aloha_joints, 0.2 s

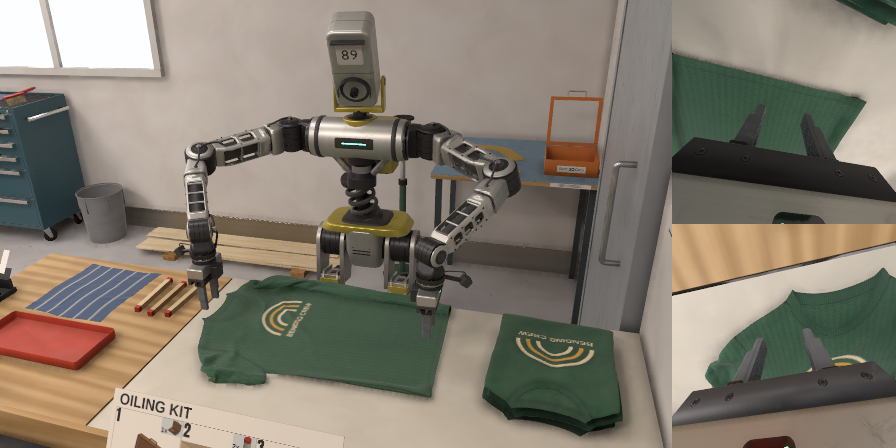R joints 85 47 -109 77 -88 67 -61, 504 -307 893, 0 0 -100, -100 -3 0, 51. L joints 85 49 -110 83 -90 67 126, 486 296 893, -1 0 -100, 100 2 -1, 50. Torso joints 487. Base. Camera 1728 499 1729, -86 -30 -40, -31 95 -4
[1.488, 0.847, -1.912, 1.449, -1.570, 1.168, 2.205, 0.46, 1.479, 0.816, -1.903, 1.348, -1.539, 1.168, -1.064, 0.46, 0.487, 0.000, 0.000, 0.000]

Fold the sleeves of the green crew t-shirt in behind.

[1.461, 0.802, -1.905, 1.369, -1.560, 1.152, 2.172, 0.46, 1.450, 0.769, -1.893, 1.252, -1.524, 1.154, -1.112, 0.46, 0.487, 0.000, 0.000, 0.000]
